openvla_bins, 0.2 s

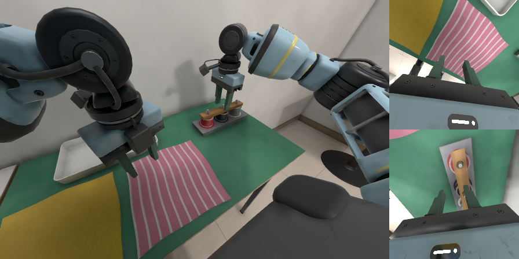R 107 -101 505, -1 74 67, -50 -58 64, 44. L -110 70 279, 0 74 67, 63 -52 58, 44. Base. Camera 1144, 0 -74 -67

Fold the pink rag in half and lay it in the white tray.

115 155 107 127 129 129 102 123 137 133 128 106 108 102 128 128 128
